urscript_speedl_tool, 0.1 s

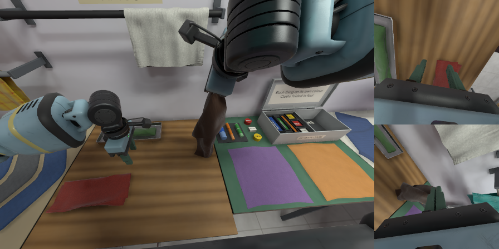R 70 156 335, -5 63 78, 27 -74 62, 2. L -204 402 249, -1 100 -1, 8 -1 -100, 50. Base. Head -5 45. Camera 1314, 0 71 71, 100 0 0

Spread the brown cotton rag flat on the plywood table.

speedl(in_tool([0.010, 0.056, -0.047, -0.50, 0.06, -0.63]), a=5) # right
rq_move(255) # right
speedl(in_tool([0.000, 0.000, 0.000, 0.00, 0.00, 0.00]), a=5) # left
rq_move(138) # left
set_base([0.000, 0.000, 0.00])
set_head([0.00, 0.00])
